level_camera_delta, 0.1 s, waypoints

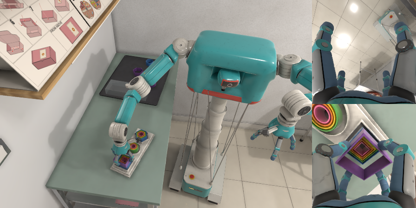R -161 985 626, 1 100 0, -43 0 -90, 69, tips 0 -42 123, 41 0 123, 0 41 123, -41 0 123. L 465 707 518, 0 100 0, -95 0 32, 126, tips 0 73 123, 73 0 123, 0 -73 123, -73 0 123. Base. Camera 1929, 1 69 72, 100 -1 0

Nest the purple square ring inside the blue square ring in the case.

R500500500499499500485t500511498i482500496m500482496r518500496 L500500500501500500500r500500500 B500500499
